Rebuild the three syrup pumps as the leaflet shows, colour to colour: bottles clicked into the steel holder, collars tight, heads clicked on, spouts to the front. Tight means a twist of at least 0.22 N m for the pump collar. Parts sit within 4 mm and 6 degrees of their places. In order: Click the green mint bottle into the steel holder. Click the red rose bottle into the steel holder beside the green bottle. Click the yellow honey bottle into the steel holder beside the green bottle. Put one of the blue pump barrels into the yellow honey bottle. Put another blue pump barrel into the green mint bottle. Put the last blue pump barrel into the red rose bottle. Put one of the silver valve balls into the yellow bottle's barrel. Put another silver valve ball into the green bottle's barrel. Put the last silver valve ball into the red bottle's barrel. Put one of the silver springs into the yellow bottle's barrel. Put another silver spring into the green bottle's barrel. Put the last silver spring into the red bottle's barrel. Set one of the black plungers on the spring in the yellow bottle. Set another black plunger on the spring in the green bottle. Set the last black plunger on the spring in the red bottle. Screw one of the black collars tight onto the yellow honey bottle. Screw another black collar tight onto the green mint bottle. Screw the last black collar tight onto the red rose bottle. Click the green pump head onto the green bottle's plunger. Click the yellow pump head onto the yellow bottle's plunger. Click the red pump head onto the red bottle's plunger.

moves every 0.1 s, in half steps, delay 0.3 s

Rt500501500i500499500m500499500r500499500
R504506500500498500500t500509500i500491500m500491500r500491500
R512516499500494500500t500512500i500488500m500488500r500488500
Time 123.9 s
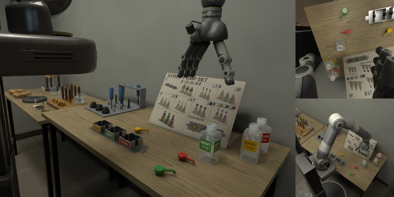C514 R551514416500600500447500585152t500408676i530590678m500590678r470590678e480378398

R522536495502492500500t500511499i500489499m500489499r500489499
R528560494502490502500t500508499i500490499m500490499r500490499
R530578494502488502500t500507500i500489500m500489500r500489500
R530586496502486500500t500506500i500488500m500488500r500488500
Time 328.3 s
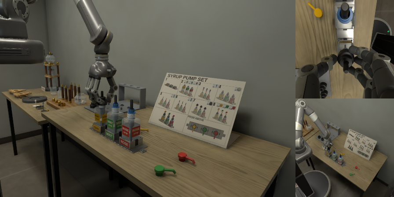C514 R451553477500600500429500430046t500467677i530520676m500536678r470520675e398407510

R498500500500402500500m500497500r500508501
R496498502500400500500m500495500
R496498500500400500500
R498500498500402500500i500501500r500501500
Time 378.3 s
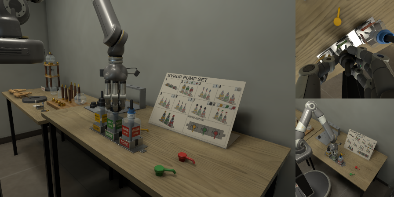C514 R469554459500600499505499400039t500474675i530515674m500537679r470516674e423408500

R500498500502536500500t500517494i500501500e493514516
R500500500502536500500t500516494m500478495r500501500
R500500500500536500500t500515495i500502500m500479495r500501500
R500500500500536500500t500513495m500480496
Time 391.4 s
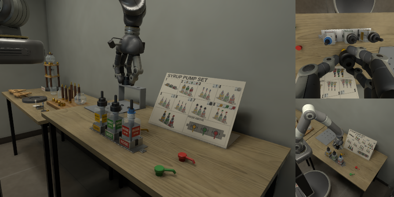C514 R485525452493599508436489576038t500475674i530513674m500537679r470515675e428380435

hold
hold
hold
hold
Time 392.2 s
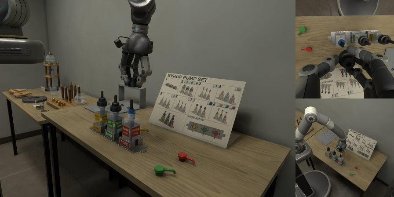C514 R491525442493599509436489576038t500475674i530513674m500537679r470515675e432383430

R495556490502500500500t500522491i500499500m500465488
R496560494
R498550496
R500534500
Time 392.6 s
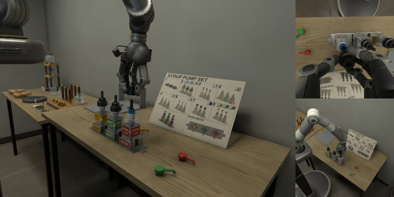C514 R490535438492599510436487576038t500475674i530513674m500537679r470515675e438388427

R500522500
R500516500
R500508500
hold
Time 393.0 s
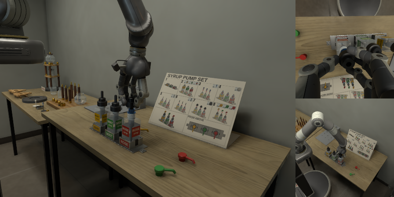C514 R489545438492599510436487576038t500475674i530513675m500537679r470515675e444392426

hold
hold
R500504500
R498508500
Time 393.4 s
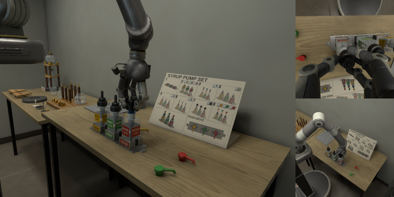C514 R489547438492599510436487576038t500475674i530513675m500537679r470515675e445393426

R498510500
R500510500
R502510500
R504508502
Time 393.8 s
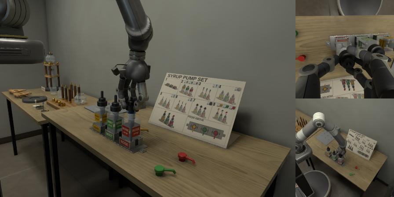C514 R489548438492599510436487576038t500475674i530513675m500537679r470515675e446394426

R500506504t500522492
R494502504
R492502498
R494502494502500500500
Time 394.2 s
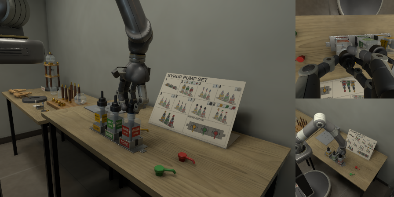C514 R490550438492599510436487576038t500475674i530513675m500537679r470515675e447395426

R500502494i500501501m500465488
R504504494
R508502500
R506502506
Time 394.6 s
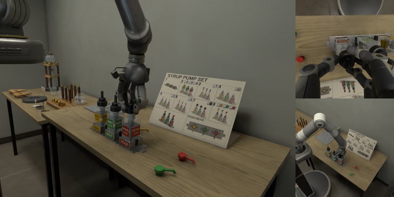C514 R489550437492599511436487576039t500474675i530513675m500536679r470514674e447395425

R502500508t500524491i500499499m500463487r500495498
R496500508
R494500506
R494502500
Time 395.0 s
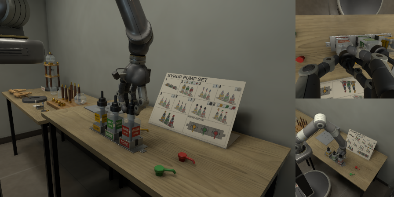C514 R490551437492599511436486576039t500474675i530513675m500536679r470514674e448396425

R494502496
R500502496e502500504
R506502496
R508502502
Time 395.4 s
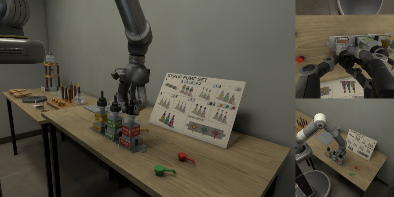C514 R489551437492599511436487576038t500474675i530512674m500536679r470513674e447396425

R506500508
R500500508
R496500508
R494500504
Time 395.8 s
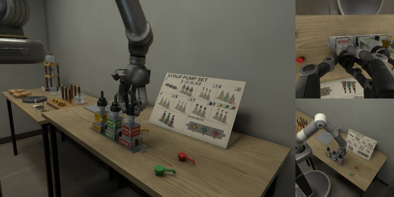C514 R490552437492599511436486576038t500474675i530512674m500536679r470513674e448396426

R494502500i500501501r500497499
R496502496
R500502496
R504502498
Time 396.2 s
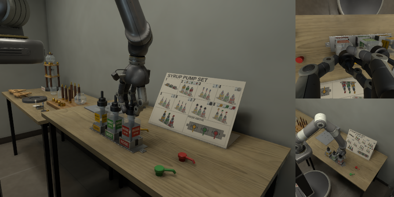C514 R489552438492599511436487576038t500474675i530512674m500536679r470513674e448396426

R506502502
R506500506i500499500
R502502506
R498502506
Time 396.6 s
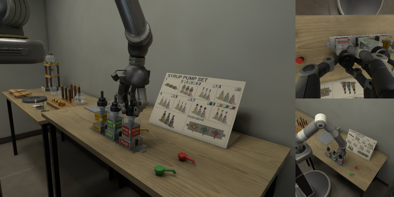C514 R489552437492599511436487576038t500474675i530513675m500536679r470513674e448397426

R498504504
R500506502
hold
hold
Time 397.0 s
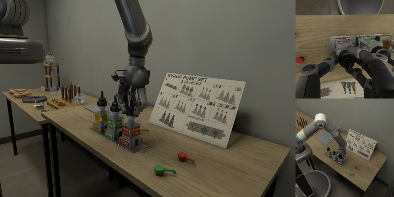C514 R489552437493599510436487576038t500474675i530513675m500536679r470513674e448396426

R498504502500522500500t500522492i500501500m500470490r500498500
R496504502498548500500t500517495i500503501m500473492r500500501
R494504504494574498500t500514496i500504502m500475493r500502501
R492502506492596500500t500513497i500505502m500476494r500502501
R492502508492604502500t500512497i500505502m500478494r500503501
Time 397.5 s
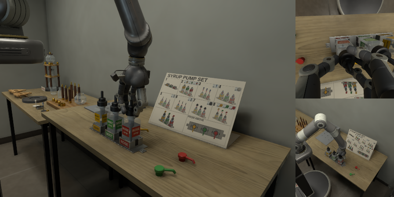C514 R489552437494599511446488583038t500474675i530513675m500536679r470514675e448396427

R494502508492606502500t500511497m500479495r500504501e494496578
R495502510492606504500t500511497m500481496
R497500510492604506500t500509497i500500499
R498500508494604506500m500481495
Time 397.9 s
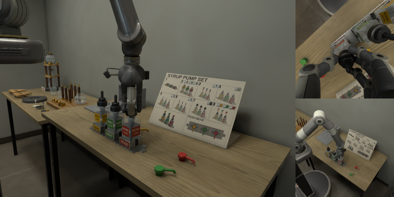C514 R488552437501600507514493599039t500472676i530518677m500535679r470516676e445393440

R498502508496606504500
R498500506498606502500t500514496i500499500m500481495r500499500
R498500506500604502500t500516495i500498500r500498500
R498502506500606502500t500518494i500498499m500480495e494522562
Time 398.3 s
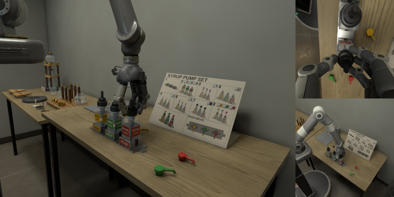C514 R487552438501600501581499559039t500470677i530518676m500532678r470518676e444396456

R498502506500606502500t500517494
R498500506500604500500t500516495m500482496
R500500506500604500500t500514496
R500502506500606502500e492534564
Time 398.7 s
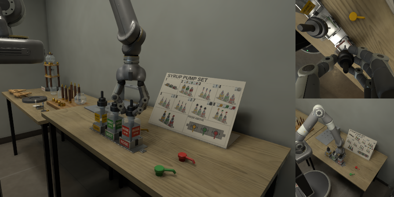C514 R487552439500600500598500483039t500470677i530516676m500533678r470516676e443400468

R500502506500606502500i500501501r500501500
R502502506502604502500t500513496m500482496
R502502504502606500500t500512496
R500502502502606500500t500511496i500501500m500482496
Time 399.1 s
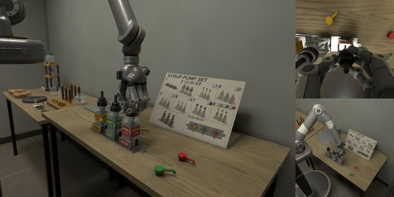C514 R488552439501600500556499417039t500471677i530516675m500534678r470516676e441406480

R500502502502604500500t500511497e493544550
R500502502502606500500
R500502502502606500500m500480495
R500502502502604500500
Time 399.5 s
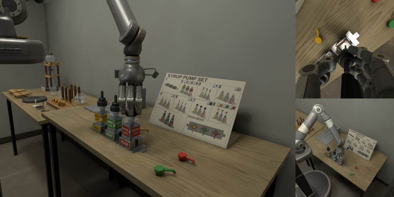C514 R488552440501600500479500402039t500471677i530517676m500534679r470517676e439414491

R500502502502602500500
R500502502502582500500
R500502502502558500500
R498502504502532500500
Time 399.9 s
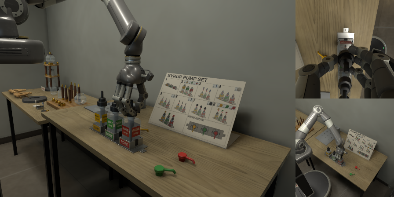C514 R489553439500600500416500446039t500471677i530517676m500534678r470517676e438424500

hold
R498500504500502500500
hold
hold
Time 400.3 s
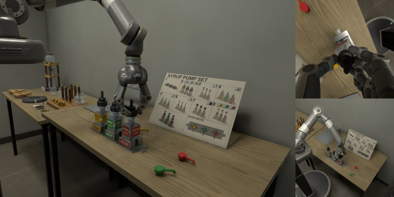C514 R489553439500600500402500481039t500471677i530518676m500533678r470517676e438427502

R500500500500500500500
hold
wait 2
R500500504t500510497m500484497
R498500506502498498500t500504499m500493499
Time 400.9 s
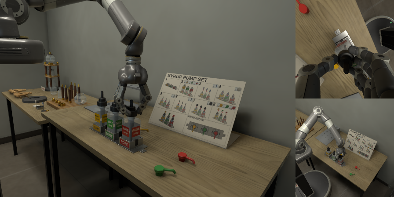C514 R489553439499600500402499481039t500471677i530518676m500533678r470517676e438427502

R498502506502496498500t500499500m500501500
R500502504500492500500t500498500i500502500m500502500r500502500
R500500504500474500500t500497500i500504500m500503500r500504500
R500500504500454500500t500496500i500505500m500504500r500505500
R498500502500430500500t500491499i500516501m500510499r500515501
R498500502500410500500t500490499i500521502m500510500r500518502
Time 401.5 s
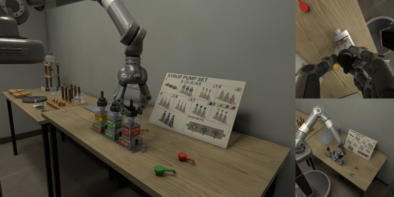C514 R489553439500600500403500475043t500468677i530519676m500535679r470518676e438425501

R498500500500402500500t500493499m500506499
R498500500500400500500i500508501m500499500r500509501
R498498500500400500500i500501500m500495500
R498498500500400500500m500495500e506466460
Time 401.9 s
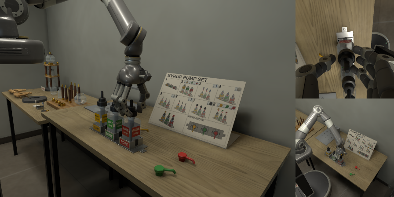C514 R488553440500600500433500426061t500460676i530536678m500545678r470533677e439418494

R496500500500400500500
R496500500500400500500i500499500
R498498498500400500500
R498500498500402500500
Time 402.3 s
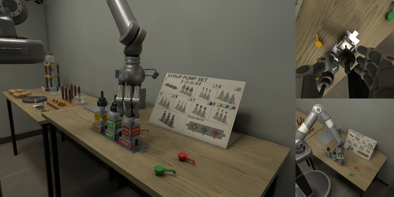C514 R488553440500600500504500400059t500458676i530540678m500541678r470539678e441409485

R498500498500402500500
R498500498500400502500
R498498498500400502500e507480454
R500498498500402500500
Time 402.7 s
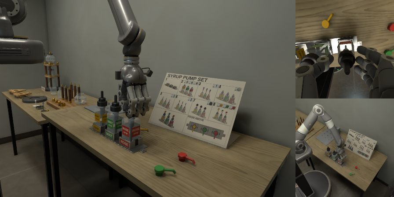C514 R487553440501600500573500431059t500458676i530540678m500540678r470539678e442402474

R500500498500400500500
R500500498500402500500
R500500496500402500500e506488456
R502500498502400500500
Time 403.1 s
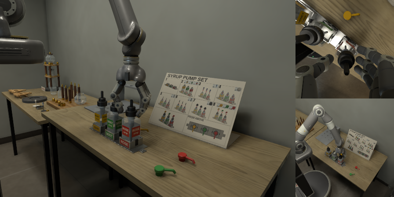C514 R487553439500600500600500502059t500458676i530540678m500540678r470539678e444398463

R502500498500400500500
R502500496500404500500
R500498500500422500500
R502498500500446500500
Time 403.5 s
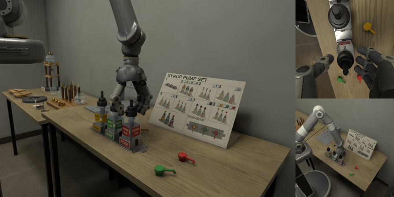C514 R487553439500600500570500571059t500458676i530540678m500540678r470539678e445395452

R500500500500472500500
hold
hold
hold
